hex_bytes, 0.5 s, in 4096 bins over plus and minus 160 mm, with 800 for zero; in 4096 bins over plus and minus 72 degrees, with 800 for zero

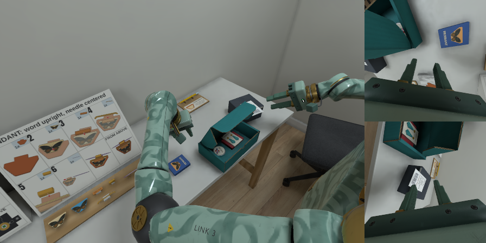R 319 484 577, -78 51 36, -54 -84 2, 40. L -43 506 451, 24 94 26, -96 27 -10, 40. Base. Camera 1430, -7 69 72, 100 10 0

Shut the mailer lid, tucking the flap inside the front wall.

89484986D8CA7D649AA24C2774C63A6B9632794A2E800800800
